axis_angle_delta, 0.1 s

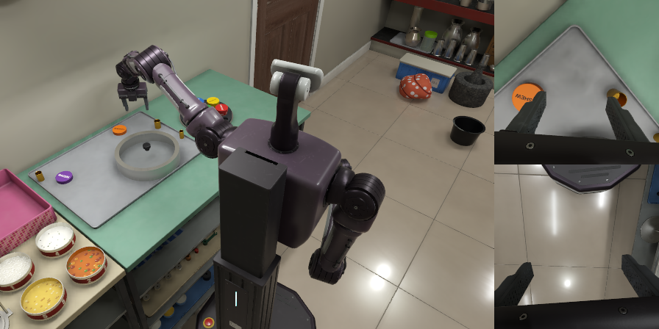R 364 -89 731, 0 0 -100, 0 100 0, 110. L 298 792 911, 16 12 -98, 61 -79 1, 74. Base. Camera -676 -295 1851, 65 36 -67, 51 -86 3

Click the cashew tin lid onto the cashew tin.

right position: 0.0 0.0 0.0
left position: -4.2 3.0 -0.1; rotation: -0.08 0.14 0.99 8.8
base: 0.0 0.0 0.0
